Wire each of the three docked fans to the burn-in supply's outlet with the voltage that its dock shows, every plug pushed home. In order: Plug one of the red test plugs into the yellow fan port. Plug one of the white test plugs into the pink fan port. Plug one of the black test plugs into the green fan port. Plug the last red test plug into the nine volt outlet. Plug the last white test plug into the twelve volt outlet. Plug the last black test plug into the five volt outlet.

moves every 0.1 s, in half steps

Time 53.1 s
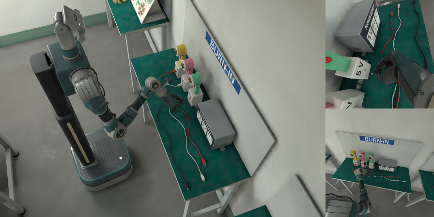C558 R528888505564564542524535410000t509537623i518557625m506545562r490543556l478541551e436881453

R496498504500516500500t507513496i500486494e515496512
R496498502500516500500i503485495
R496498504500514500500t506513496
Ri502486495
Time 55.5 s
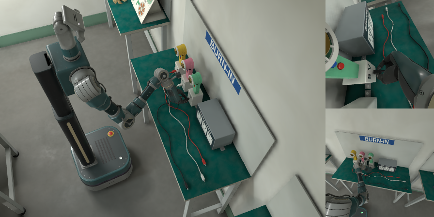C558 R535888508568569525500534406000t511537623i517558626m506545562r490543556l478541551e447877468

R499502506501512472500t507526489
R501502508502514468500
R499502506502512468500i503472486
R501500506502512468500
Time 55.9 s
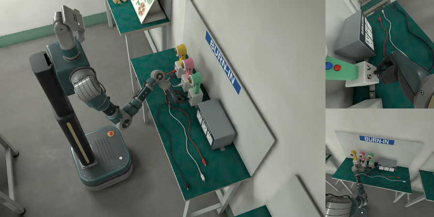C558 R535888508583553518498535406000t508538623i517558626m506545563r490543556l478541551e442879467

R505500509501512474500
R509498511500510486500
R513496512501508494500e516494516
R515494512500506500500
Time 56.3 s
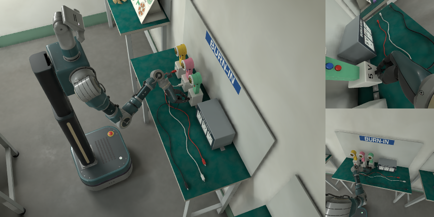C558 R536888509588546512494535406000t507540622i517558626m506545563r490543556l478541551e442879469

R513496510500504500500
hold
hold
R513498508500502498500
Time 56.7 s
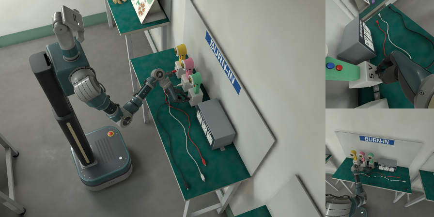C558 R537887509588547510492534406000t506541621i517558626m506545563r490543556l478541551e443878471

R515496510500504500500
R517496510
hold
R508500503500496496500
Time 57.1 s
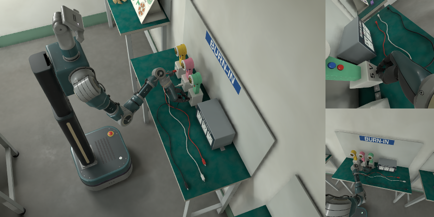C558 R537887510587548508490534407000t504542621i518558626m506545563r490543556l478541551e444878473

R500500498503490494500
R495502495503484492500
R491502495503480492500
R490502497501486494500
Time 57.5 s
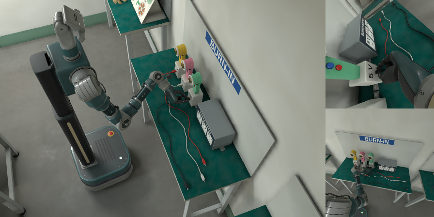C558 R536888509588544518501536407000t506540622i518558626m506545563r490543556l478541551e441879467

hold
hold
hold
R500498502t511520492i502475488r500500501
R502498502t510507498i500489495m500499504r500498503l500500503
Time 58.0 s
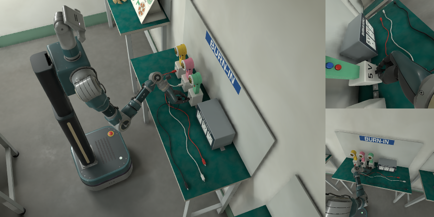C558 R536888509588544519502536407000t506540622i518557626m506545563r490543556l478541551e440880465

Rt509491502i498504499m500500506r500498505l501498507
R500494500t509486503i498511500m500498508r500498508
R493482491t508486502i497511500m500500505r500499507l500499502
R484466482500498502500t503491501m500500504r500500506l500500502e500500482
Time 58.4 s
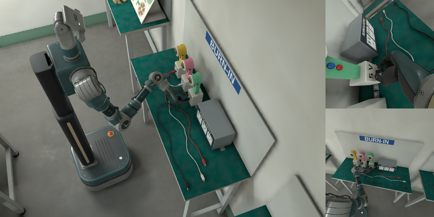C558 R536886509588544519502536407011t514529624i516567625m506543571r490540564l479539557e440880465

R475458475495490509500t502494500i499502500m500500504r500500504e501500470
R469460474488480517500t500499500m500500503e504498462
R473470477485474522500t499501500i500499500r499500500l500500501e508496463
R482476480483472524500r500500499e516494466
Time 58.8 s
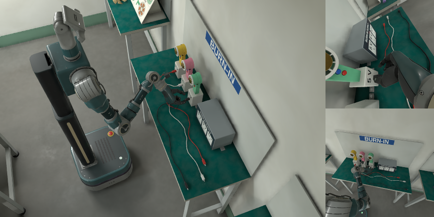C558 R531879504581553525509531405017t516524624i515569625m506543575r490540568l479539559e441880458

R488480480483472524500i500499500e520492466
R490480479483472522500r500500499e522490464
R491482477485470522500e523486460
R491482475485470522500
